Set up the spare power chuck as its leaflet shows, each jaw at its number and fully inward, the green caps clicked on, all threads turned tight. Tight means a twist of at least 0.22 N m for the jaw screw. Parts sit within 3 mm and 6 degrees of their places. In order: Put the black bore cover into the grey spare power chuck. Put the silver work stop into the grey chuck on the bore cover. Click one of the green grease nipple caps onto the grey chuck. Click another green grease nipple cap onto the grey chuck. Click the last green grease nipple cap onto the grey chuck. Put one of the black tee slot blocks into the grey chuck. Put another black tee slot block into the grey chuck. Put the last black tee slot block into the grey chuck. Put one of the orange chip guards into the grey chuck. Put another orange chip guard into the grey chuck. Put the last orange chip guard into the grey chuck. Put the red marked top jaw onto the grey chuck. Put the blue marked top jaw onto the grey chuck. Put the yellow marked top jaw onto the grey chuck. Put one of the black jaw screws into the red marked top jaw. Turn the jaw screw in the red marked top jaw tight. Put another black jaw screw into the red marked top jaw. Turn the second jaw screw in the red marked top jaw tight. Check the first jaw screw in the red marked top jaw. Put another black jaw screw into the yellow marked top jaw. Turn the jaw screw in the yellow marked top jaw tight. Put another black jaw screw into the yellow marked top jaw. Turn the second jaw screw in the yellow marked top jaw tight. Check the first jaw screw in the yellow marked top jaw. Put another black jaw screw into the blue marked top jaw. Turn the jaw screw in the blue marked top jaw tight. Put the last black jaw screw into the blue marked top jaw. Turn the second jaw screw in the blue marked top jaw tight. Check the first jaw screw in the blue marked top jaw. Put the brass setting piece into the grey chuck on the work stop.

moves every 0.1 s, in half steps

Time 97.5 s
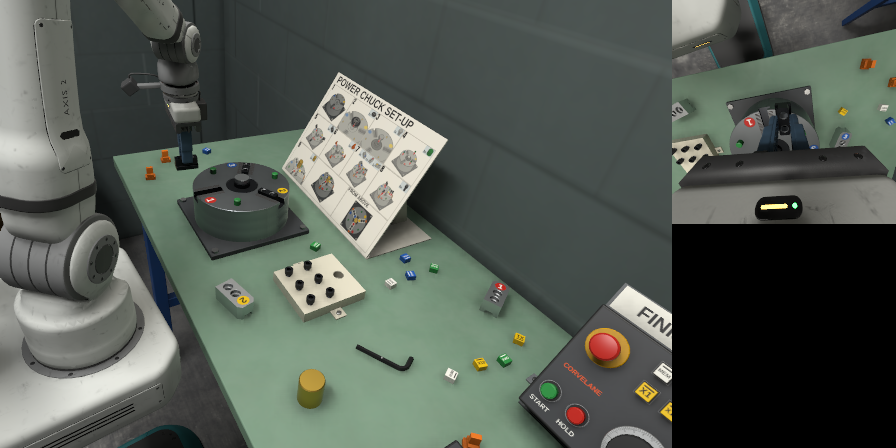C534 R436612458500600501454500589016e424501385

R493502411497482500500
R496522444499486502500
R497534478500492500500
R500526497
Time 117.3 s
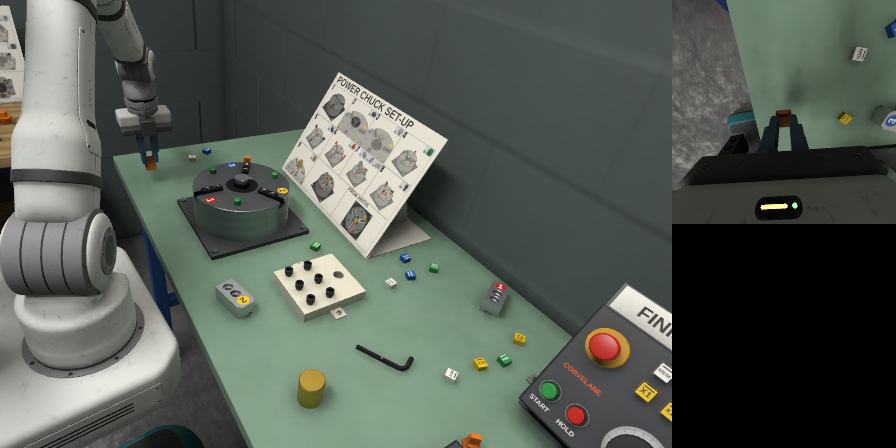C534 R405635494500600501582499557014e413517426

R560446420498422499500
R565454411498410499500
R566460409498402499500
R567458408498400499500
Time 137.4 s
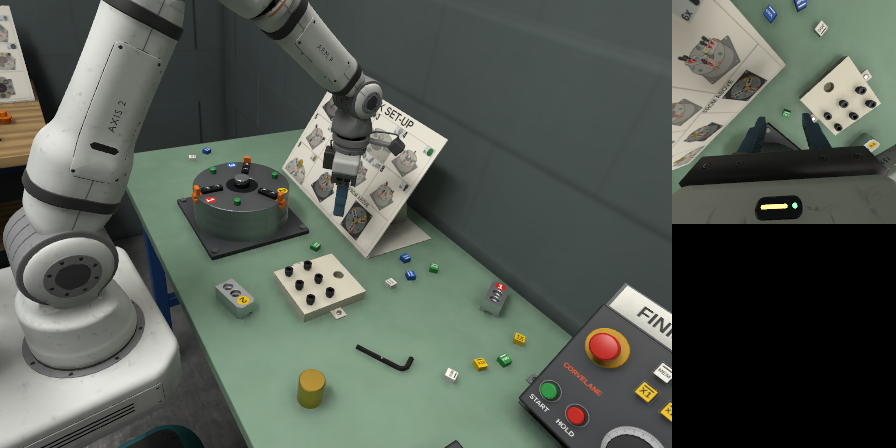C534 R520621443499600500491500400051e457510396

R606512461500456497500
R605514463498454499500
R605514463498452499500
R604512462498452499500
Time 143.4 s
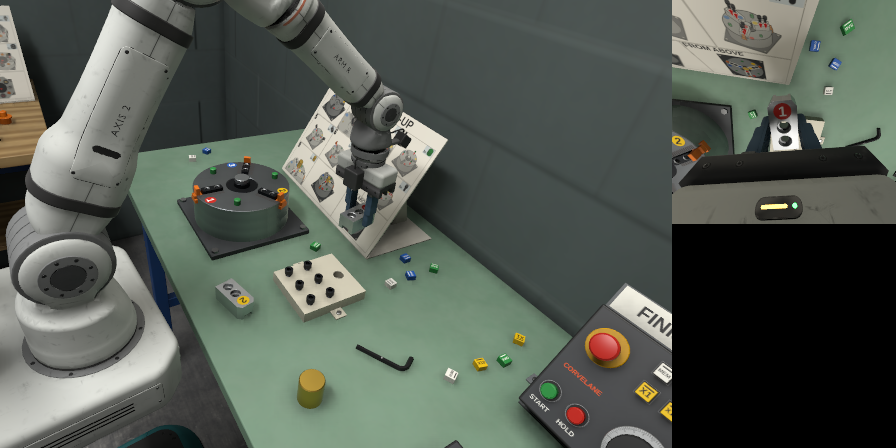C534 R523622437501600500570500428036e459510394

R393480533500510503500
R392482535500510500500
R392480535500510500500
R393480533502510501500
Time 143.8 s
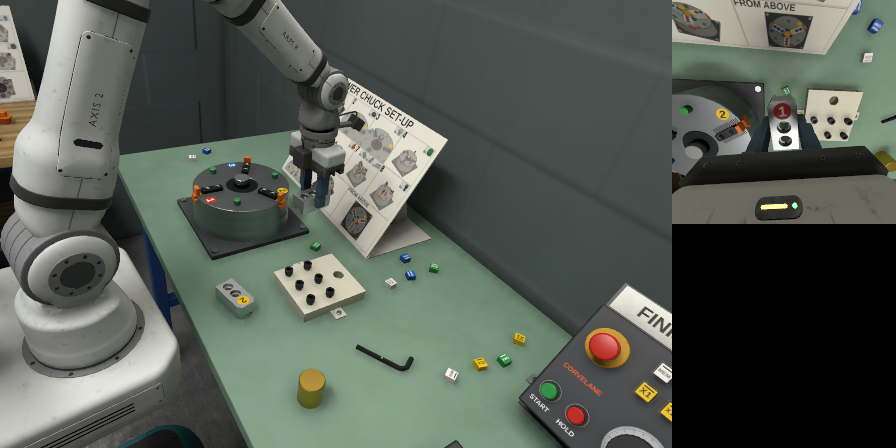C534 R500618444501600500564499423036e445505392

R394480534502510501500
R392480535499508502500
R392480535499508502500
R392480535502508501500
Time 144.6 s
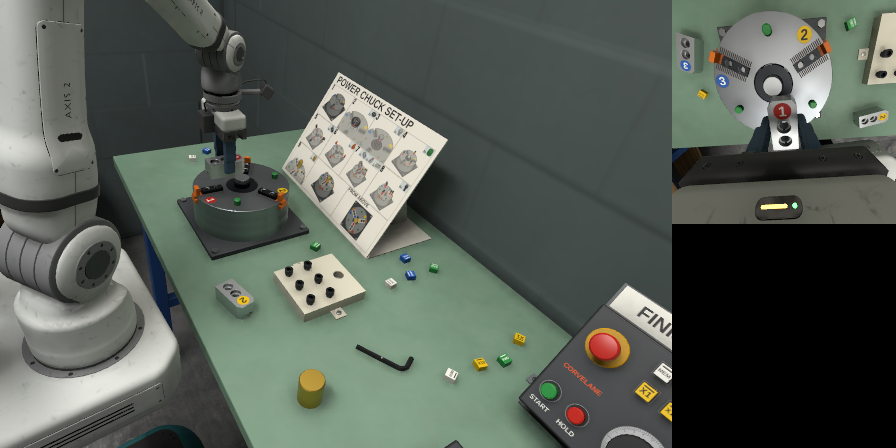C534 R454613457500600500555500416036e428501386

R477528510500502500500
R496524505
hold
hold
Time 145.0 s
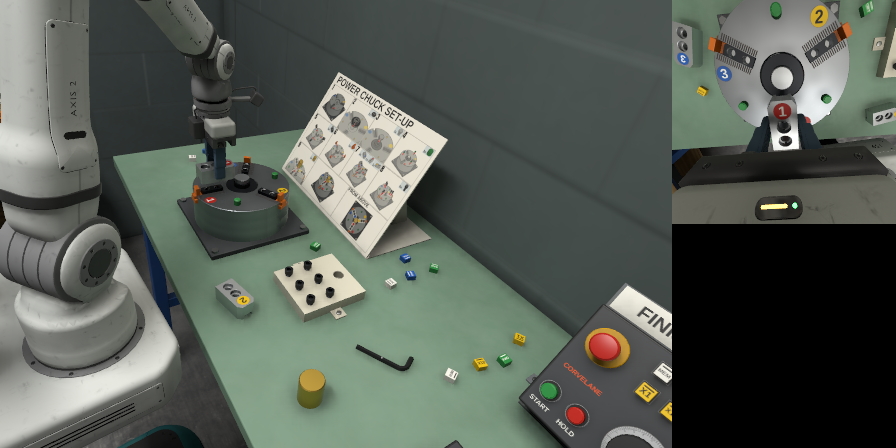C534 R451618459500600500554500416036e428502389

hold
hold
hold
hold
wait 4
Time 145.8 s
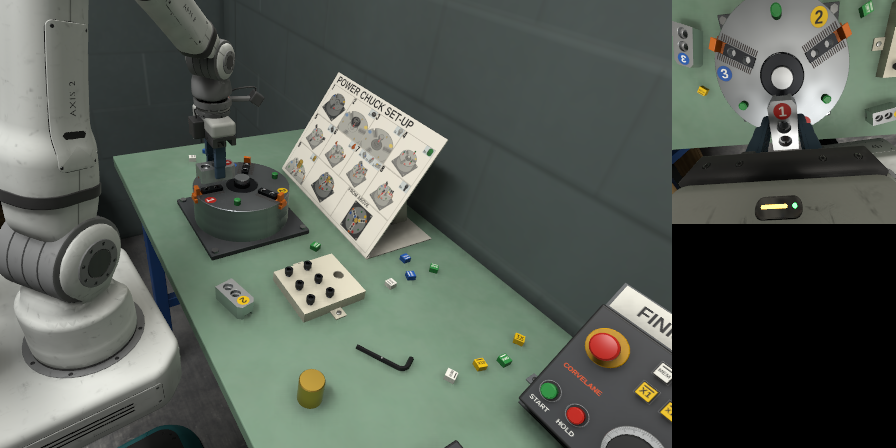C534 R451618459500600500554500416036e428502389

R501514498
R502530497
R501522498
hold
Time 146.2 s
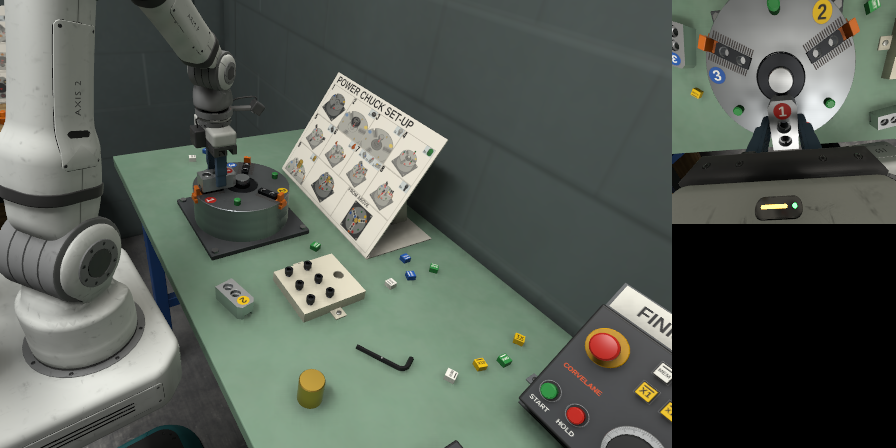C534 R452622458500600500554500416036e429502392

hold
hold
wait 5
R501498498
R501500498499500502500
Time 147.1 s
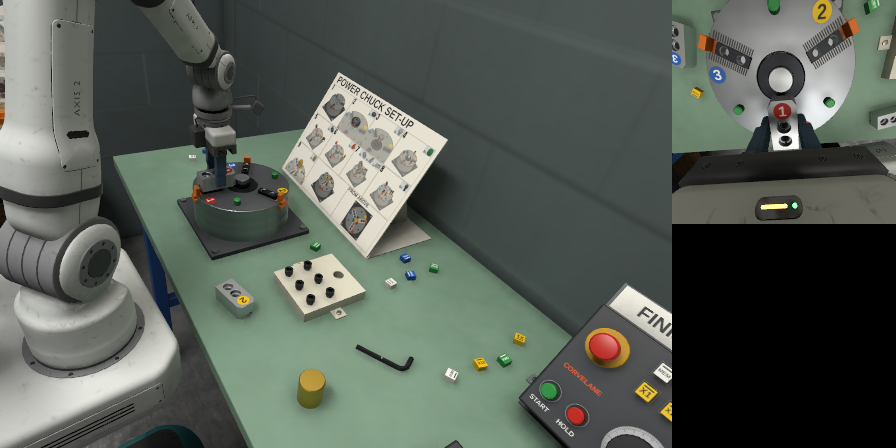C534 R452622458500600500554500416036e429502392

R498502499
R500504500
R498506499
R498508499
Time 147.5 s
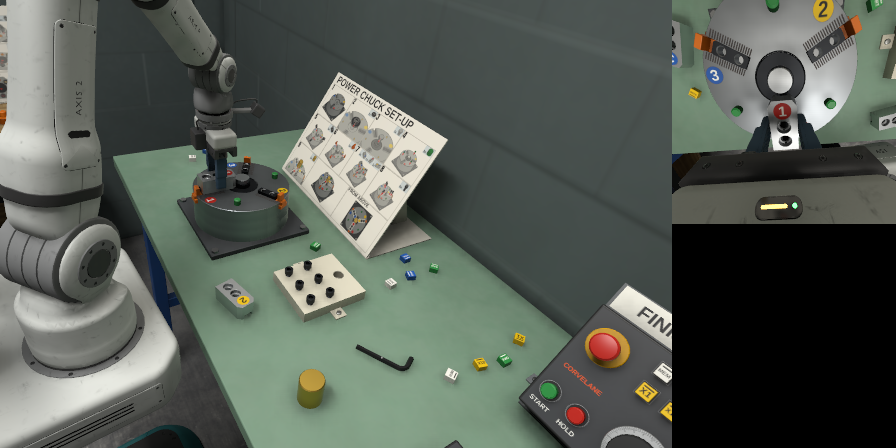C534 R452624458500600500554500416036e430503393

R498508499
R500508500
R500506500
R500496500
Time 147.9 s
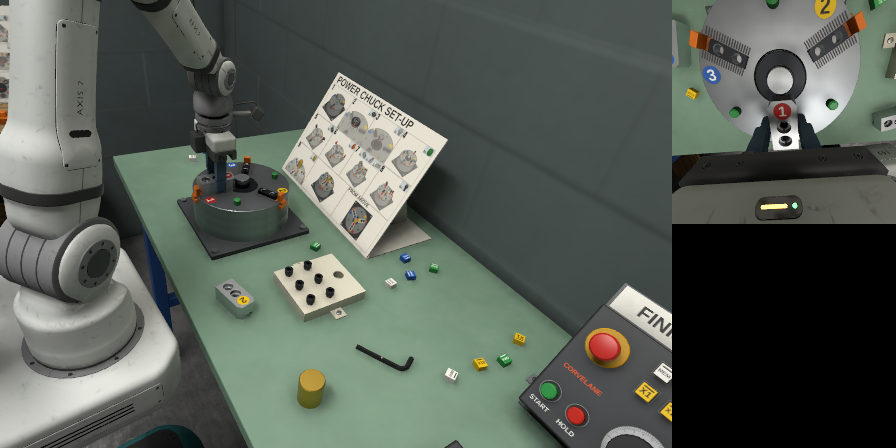C534 R452625458500600500554500416036e430503394

hold
hold
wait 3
R500500500500500500511
hold
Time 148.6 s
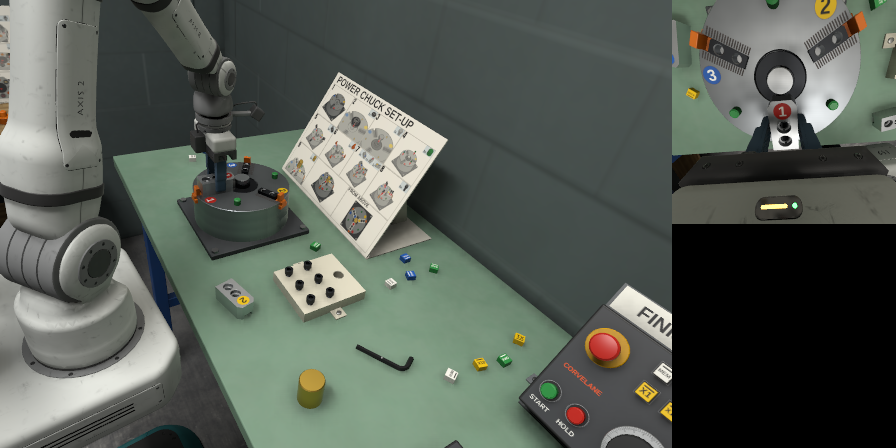C534 R452625458500600500554500416036e430503394

hold
hold
hold
hold
R501474498
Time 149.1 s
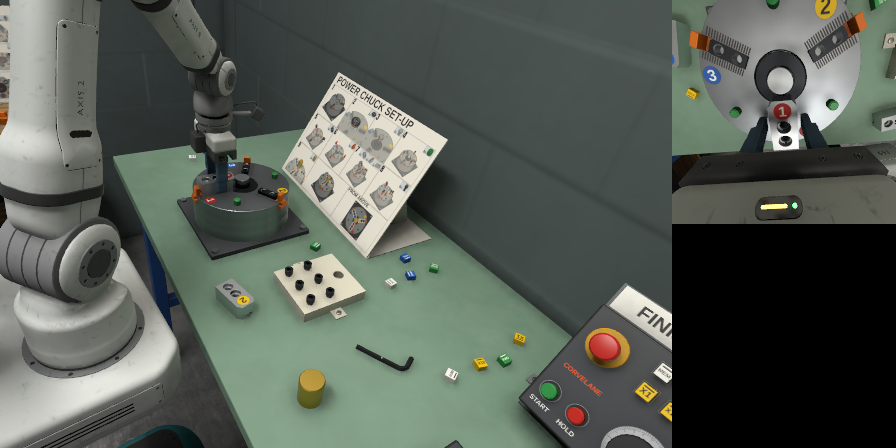C534 R452625458500600500554500416047e430503394

R499452504500502500504
R500450533500504500500
R501464567500508500500
R503482594500514500500
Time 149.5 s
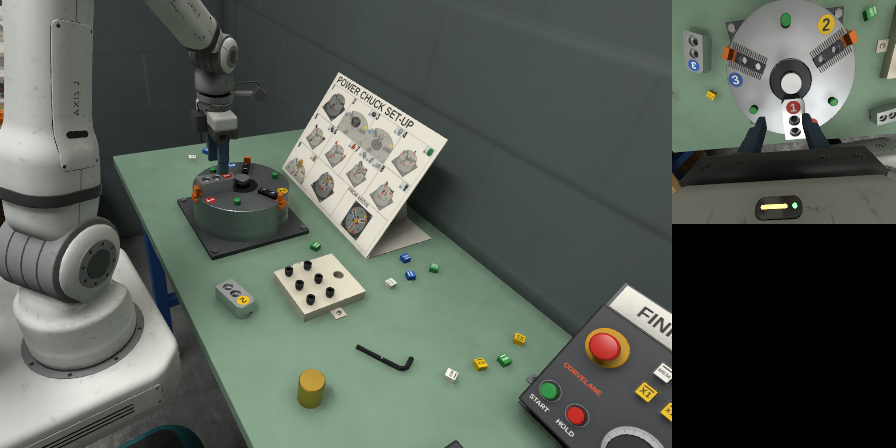C534 R452616465500600500551500414051e429503394

R503494604500516500500
R502498608500516500500
R502500608502518501500
R503504606502520501500
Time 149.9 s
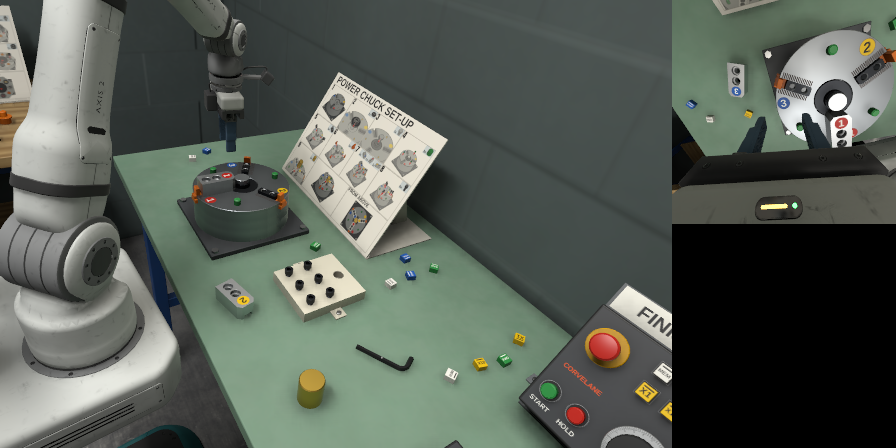C534 R452615489500600499540500408051e432509411

R503510604503520500500
R502532598501518498500
R502554585500516500500
R502574560502514501500
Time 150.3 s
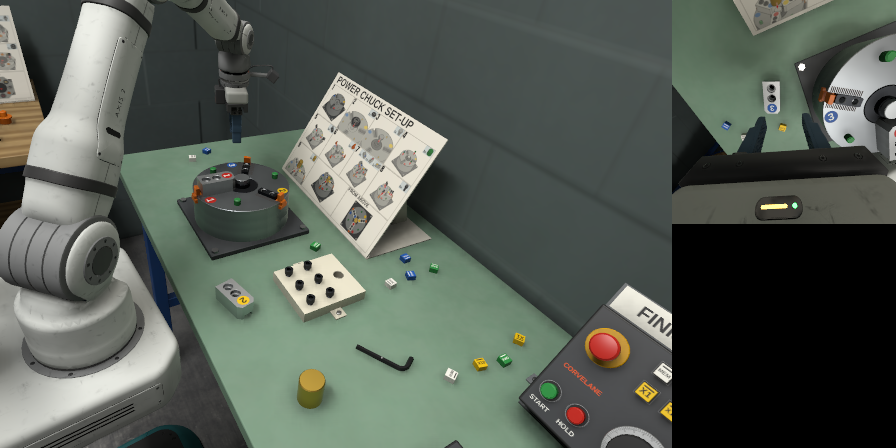C534 R453621510500600499526499404051e435521429

R501582534503512500500
R500568513503508500500
R499550504
R500526500
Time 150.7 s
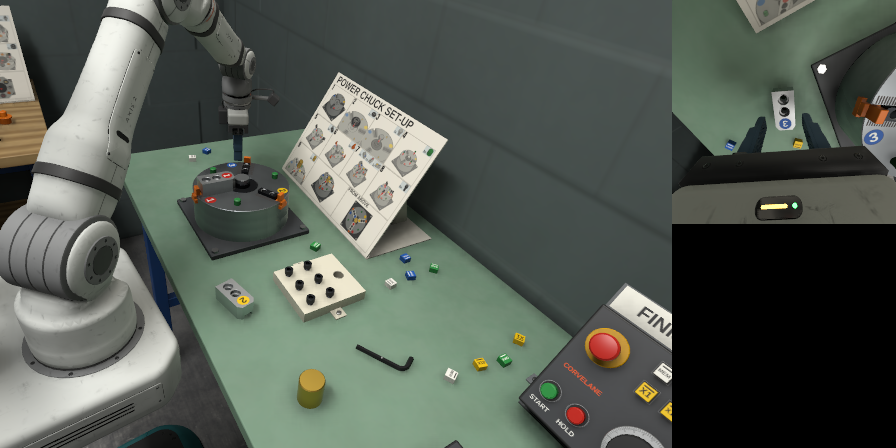C534 R453636515499600500520500402051e436528438

R501508498500500500500
hold
hold
R500498500
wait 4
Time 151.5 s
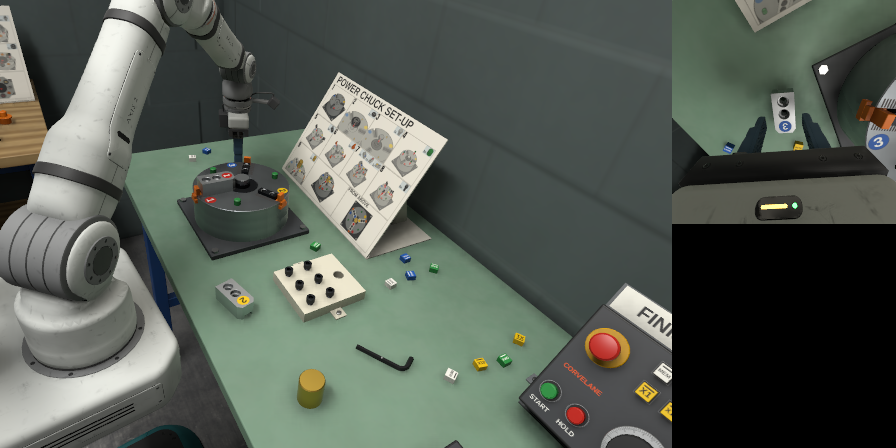C534 R453637515499600500520500402051e436529438

R498516499500502500500
R496532499
R497538500
R498536499
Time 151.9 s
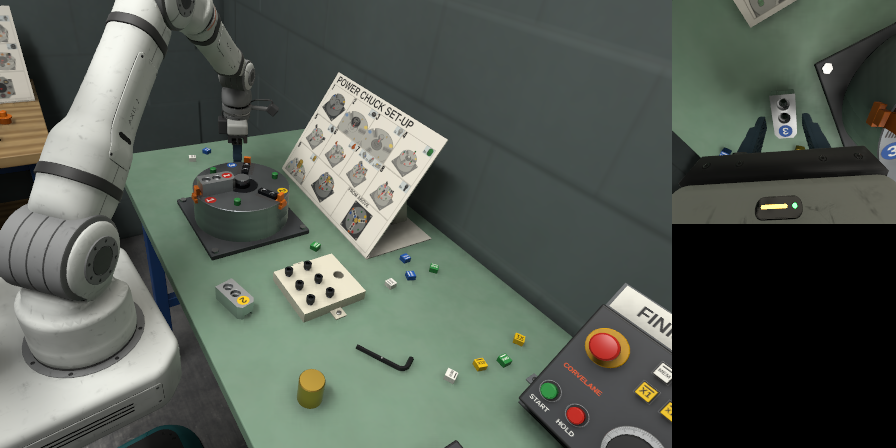C534 R453642515499600500520500402051e436531440

R500530500
R500526500
hold
R500504500
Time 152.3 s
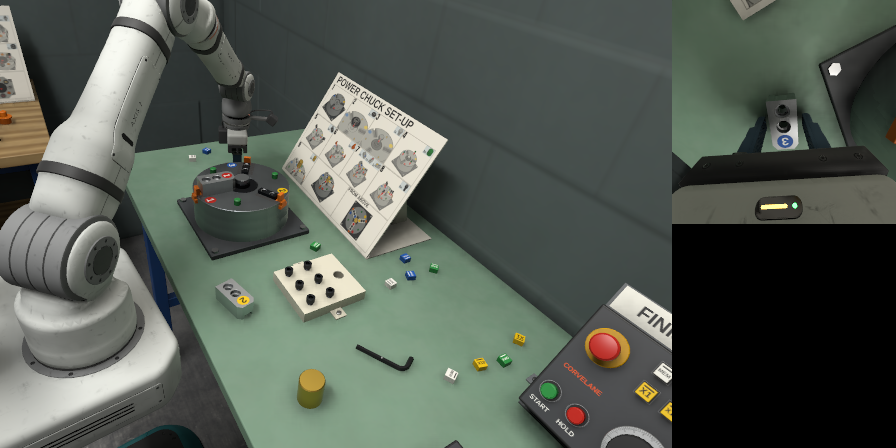C534 R453648514499600500520500402051e437533442

hold
hold
R500498500500500500460
R500498500500500500460
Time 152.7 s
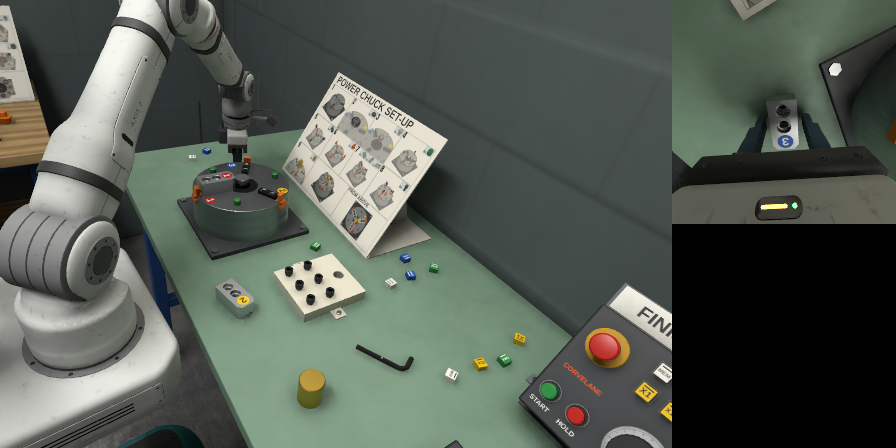C534 R453648514499600500520500402047e437533442

R500500500501500498460
R500500500500500500460
R500500500500500500464
hold
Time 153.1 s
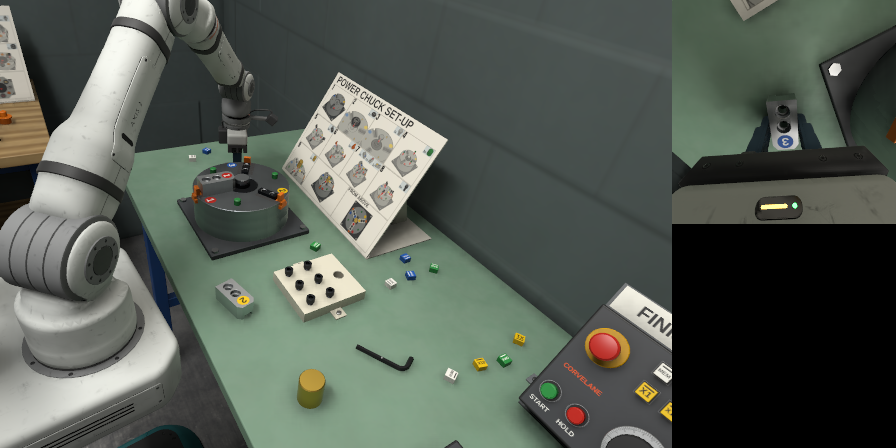C534 R453648514500600500519500402036e437533442

hold
hold
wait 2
R500476500500494500500
R498448499500486500500
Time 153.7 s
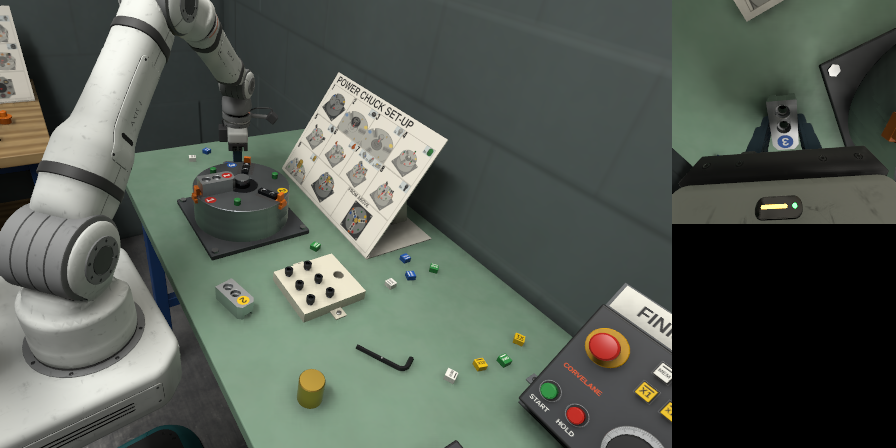C534 R453645515500600500523500403036e437533442

R500418497501470498500
R502402491500450500500
R506396479500434500500
R511400463500424500500
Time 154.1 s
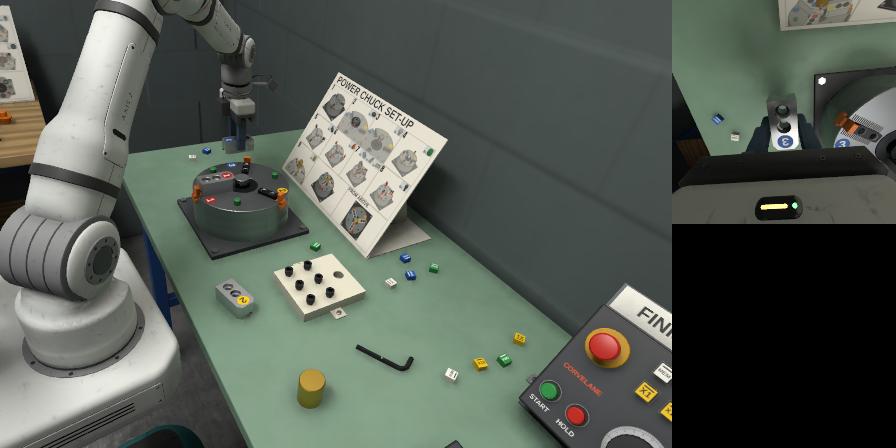C534 R454625511500600500559500420036e435524433

R517416442500418500500
R524436424500416500500
R528460410498418499500
R530476404498422499500
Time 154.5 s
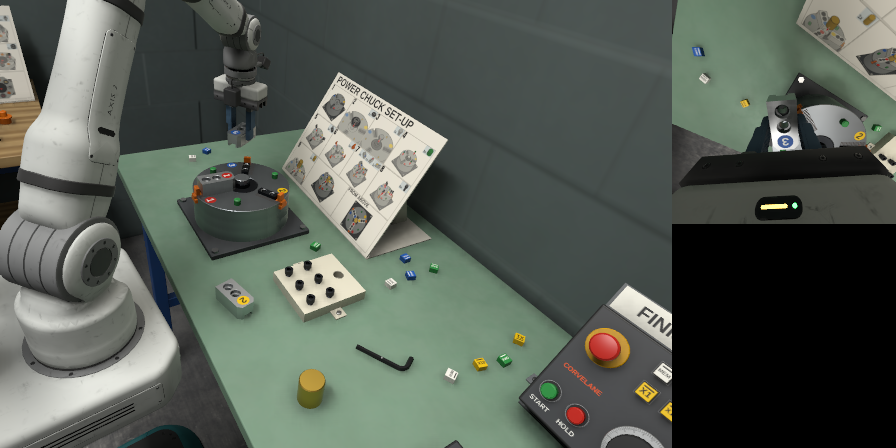C534 R459613494500600500595500469036e435513417

R530492407498432499500
R526504419500446500500
R517520450500466500500
R506530482498484499500
